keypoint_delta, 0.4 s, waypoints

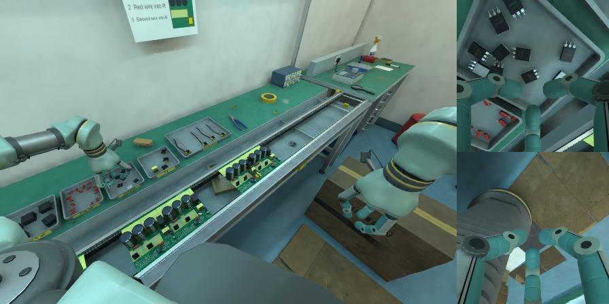R 309 393 190, 0 100 1, 83 0 -55, 17, tips 0 -17 146, 14 8 146, -14 8 147. L -439 552 421, 0 100 0, 94 0 33, 26, tips 0 21 133, 18 -10 133, -18 -10 133. Base. Head 22 42. Camera 671, 0 69 72, 100 -1 0

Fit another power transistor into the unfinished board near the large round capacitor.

R500500502504501495496500500t500500501i500500501m500500500 L501523501496500500504500502t500501500i500500500m500500500 B500500500 E500500
